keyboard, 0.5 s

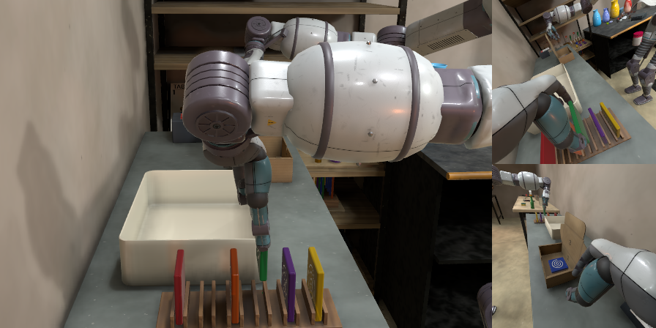R 49 345 1666, 29 90 -32, -60 -9 -79, 17, tips 21 32 153, 23 84 155, 8 54 93. L 23 346 760, 18 98 0, 4 -1 -100, 52, tips 21 -7 153, 21 -106 155, 9 -54 80. Base. Camera 504, 0 32 95, 100 -1 0

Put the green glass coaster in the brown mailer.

L> r27 w3 j2 x15 middle 0 -1 -1
